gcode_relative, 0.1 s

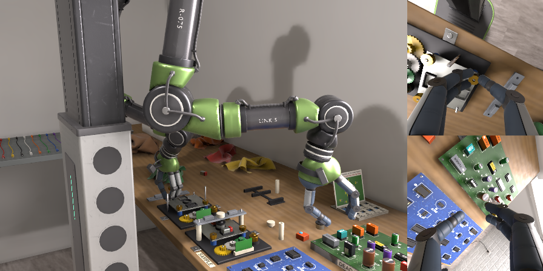R 329 -364 948, 36 -20 -91, 76 -51 41, 37, tips 0 -28 145, 12 27 146, -12 26 146. L 152 196 843, 0 0 -100, -33 94 0, 9, tips 0 14 145, 12 -11 146, -12 -13 146. Base. Camera -331 -967 1330, 46 86 -22, 88 -47 -2

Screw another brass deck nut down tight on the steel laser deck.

T1 G91 G1 X0.0 Y0.0 Z0.0 A0.0 B0.0 C0.0 S36.8
T2 G91 G1 X-0.3 Y-0.2 Z0.0 A-0.1 B0.0 C2.2 S8.6
T2 M100 (thumb) 0.0 3.1 0.0
T2 M100 (index) 0.0 -1.9 -0.1
T2 M100 (middle) 0.0 -1.9 0.0
